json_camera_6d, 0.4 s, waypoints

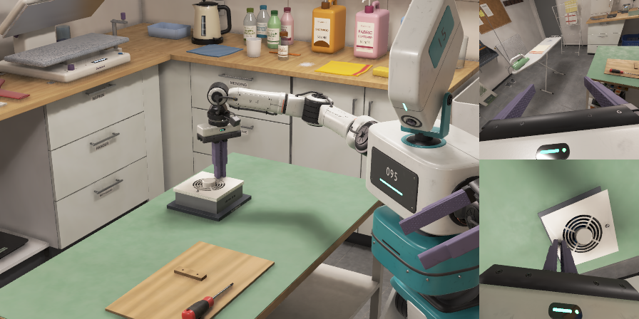R -61 43 2403, 1 93 36, -88 18 -44, 8. L 283 130 1220, -88 46 13, -1 -28 96, 128. Base. Camera 993, -1 -93 -36
{"right": {"position": [-0.061, 0.043, 2.403], "rotation": [0.478, 0.315, -0.820, -0.879, 0.184, -0.441], "gripper": 0.008}, "left": {"position": [0.283, 0.130, 1.220], "rotation": [-0.476, -0.844, -0.248, -0.007, -0.278, 0.960], "gripper": 0.128}, "base": [0.000, 0.000, 0.000]}

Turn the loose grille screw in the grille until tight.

{"right": {"position": [-0.062, 0.044, 2.403], "rotation": [0.293, 0.345, -0.892, -0.956, 0.117, -0.268], "gripper": 0.000}, "left": {"position": [0.282, 0.130, 1.220], "rotation": [-0.476, -0.844, -0.248, -0.007, -0.278, 0.960], "gripper": 0.128}, "base": [0.000, 0.000, 0.000]}
